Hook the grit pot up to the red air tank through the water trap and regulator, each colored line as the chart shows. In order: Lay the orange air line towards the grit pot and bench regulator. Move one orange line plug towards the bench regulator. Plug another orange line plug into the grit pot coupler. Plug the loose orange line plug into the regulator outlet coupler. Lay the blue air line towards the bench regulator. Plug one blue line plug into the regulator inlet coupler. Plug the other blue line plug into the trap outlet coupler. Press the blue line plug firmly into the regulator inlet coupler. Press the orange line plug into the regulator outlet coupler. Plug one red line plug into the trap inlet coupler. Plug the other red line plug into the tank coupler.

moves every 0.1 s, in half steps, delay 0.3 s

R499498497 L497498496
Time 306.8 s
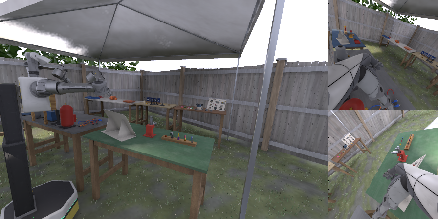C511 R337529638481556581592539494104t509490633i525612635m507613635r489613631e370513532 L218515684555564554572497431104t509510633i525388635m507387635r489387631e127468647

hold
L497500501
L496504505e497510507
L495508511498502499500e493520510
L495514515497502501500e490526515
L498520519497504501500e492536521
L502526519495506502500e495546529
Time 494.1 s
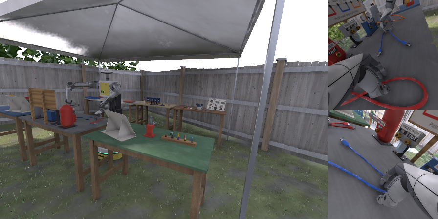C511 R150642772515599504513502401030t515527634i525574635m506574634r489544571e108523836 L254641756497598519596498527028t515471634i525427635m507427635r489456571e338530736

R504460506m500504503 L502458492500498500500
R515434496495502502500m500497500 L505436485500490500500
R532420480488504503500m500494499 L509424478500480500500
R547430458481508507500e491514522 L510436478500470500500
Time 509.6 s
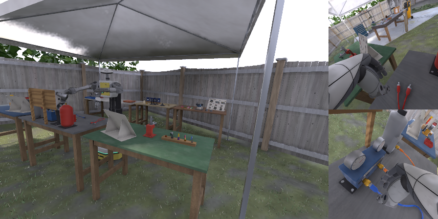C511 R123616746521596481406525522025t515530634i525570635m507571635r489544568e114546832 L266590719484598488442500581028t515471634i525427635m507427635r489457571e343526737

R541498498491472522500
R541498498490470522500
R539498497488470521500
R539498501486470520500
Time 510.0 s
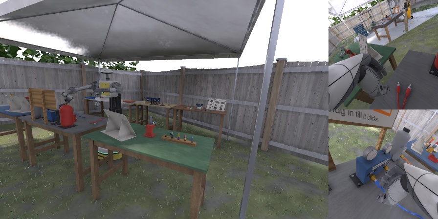C511 R131615744507598480400508501024t515530635i525570635m506571636r489543571e115545830 L266590719484598488442500581028t515471634i525427635m507427635r489457571e343526737

R544500506487470518500
R549504515491468514500e498510508
R558506523495464506500e495510515
R561508534499462502500
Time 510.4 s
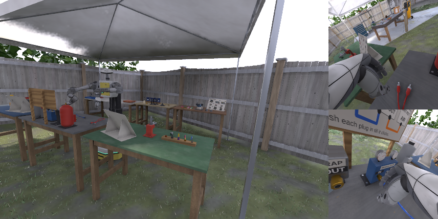C511 R139615743497596472403491478024t515530635i525570635m506571636r489543571e115545830 L266590718484598488442500581028t515471634i525427635m507427635r489457571e343526737

R565512545504462497500
R567512550509464495500
R569514551512464494500
R570512549512464494500
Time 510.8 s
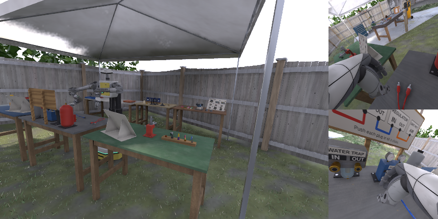C511 R151616747499594467413483454024t515530635i525570635m506571636r489543571e114546833 L266590718484598488442500581028t515471634i525427635m507427635r489457571e343526737

R570514549512464494500
R570512549513464495500
R570512549512464497500
R565512545512466497500
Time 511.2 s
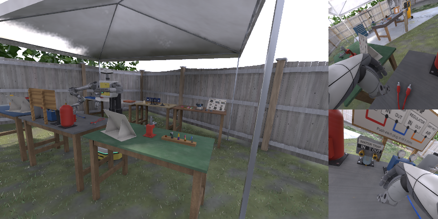C511 R167620758510596475428490432024t515531635i525570635m506571636r489543571e112545835 L266590718484598488442500581028t515471634i525427635m507427635r489457571e343526737

R554510539510470498500
R543506530507478499500
R528504520504486500500
R516502512504492500500
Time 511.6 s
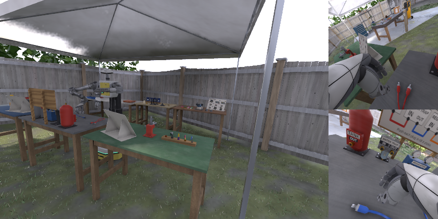C511 R182623768516598487448498415024t515531635i525570635m506571636r489543571e113545834 L266590719484598488442500581028t515471634i525427635m507427635r489457571e343526737

R508500506503496499500
hold
hold
hold
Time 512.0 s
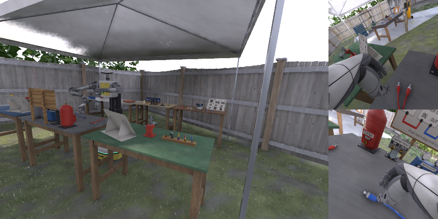C511 R188624773517598493459501409024t515531635i525570635m506571636r489543571e114546833 L266590718484598488442500581028t515471634i525427635m507427635r489457571e343526737

hold
hold
R498500504
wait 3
R506514501501500503500t500498500i501503500m500503500
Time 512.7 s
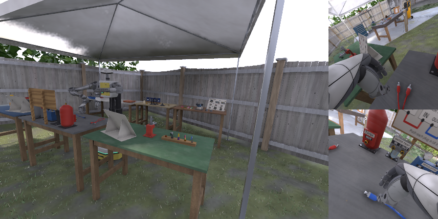C511 R189624773518598494459502409024t515531635i525570635m506571636r489543571e114546833 L266590718484598488442500581028t515471634i525427635m507427635r489457571e343526737

R509532500
R512544499503502504500i500502500
R512548499502504505500
R512550499
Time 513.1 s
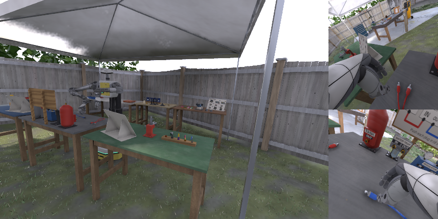C511 R189627773517598494459502409026t515530635i526572635m506572636r489543571e115547832 L266590719484598488442500581028t515471634i525427635m507427635r489457571e343526737

R511548501501500503500
R506538501
R503524499
R504512502
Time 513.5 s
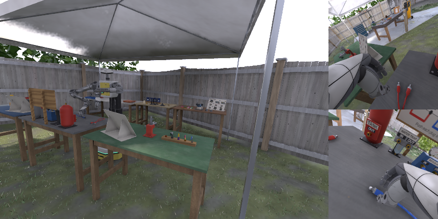C511 R191637772514599496458502409029t515529635i525573635m506574636r489543571e119554830 L266590718484598488442500581028t515471634i525427635m507427635r489457571e343526737

hold
Rm501501501
hold
Rt501503500i500498500m501500501
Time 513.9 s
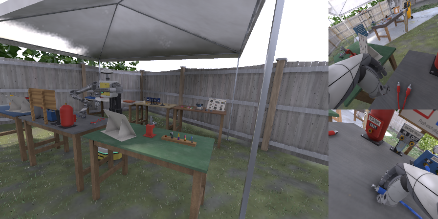C511 R192641772513599496458502409028t515529635i525573635m506573634r489543571e121558829 L266590719484598488442500581028t515471634i525427635m507427635r489457571e343526737

Rt501506500i500495500m500497501
Ri500495500
Rt501505500i500495500m500497501
Rt501505500i500495500m500497501
Rt501505500i500495500m500496501
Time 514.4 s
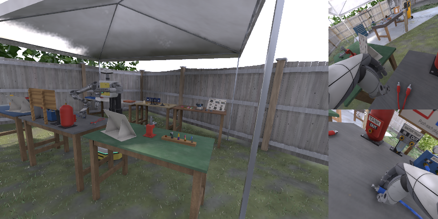C511 R192642771513599495458501409022t516533635i525570636m507572634r489543571e121558829 L266590718484598488442500581028t515471634i525427635m507427635r489457571e343526737

Rt500500499i500499500
Ri500500499m500496500
Rt500500499m500496500
Rm500496501
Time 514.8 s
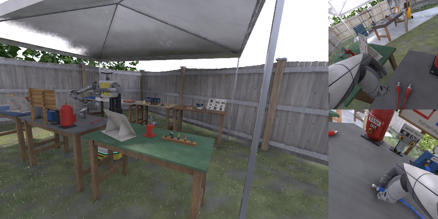C511 R192641771513599495458501409016t516536635i526567636m507568635r489543571e121558829 L266590718484598488442500581028t515471634i525427635m507427635r489457571e343526737

Rt500506499i499496499m500499500
Rt502517495i499491498m499495498r500501498
Rt503526490i498487496m499490495r500500497
Rt503527489i498486495m499488495r500500497
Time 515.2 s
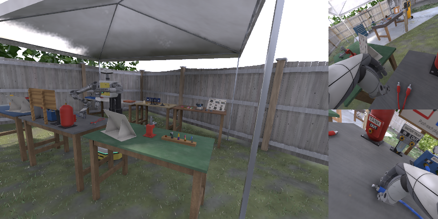C511 R192641771513599495458501409016t516534634i526567635m507566635r489543571e121558829 L266590718484598488442500581028t515471634i525427635m507427635r489457571e343526737

R499500506t502526489r500500497
R499482506t502525490i497485495r500500497
R497458501501504498500t502525490r500500497
R487434485501512498500t501518494i498489496m500491497r500501497
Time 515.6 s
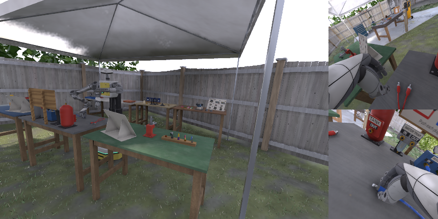C511 R192642771513599496458502409012t516538634i526566635m507566634r489544568e121558829 L266590718484598488442500581028t515471634i525427635m507427635r489457571e343526737

R475424468499520497500t501519494i499488496r500501497
R468438456499530497500t501521492i498487495m500490496r500501497
R463458447500536496500t502525490i498486495m499489495
R463472444500536496500t502526489m499488494r500501498
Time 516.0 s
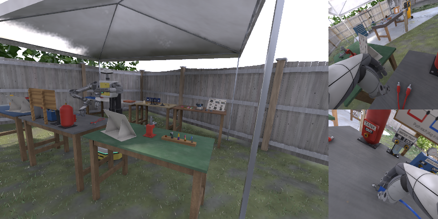C511 R190632770514599495453502412013t516537634i525566636m507566635r489544564e119554828 L266590719484598488442500581028t515471634i525427635m507427635r489457571e343526737

R463474442499536497500t502526489
R463476444499538497500t502526490r500502499
R463476444497538496500t502525490
R463476447497538496500t502525490
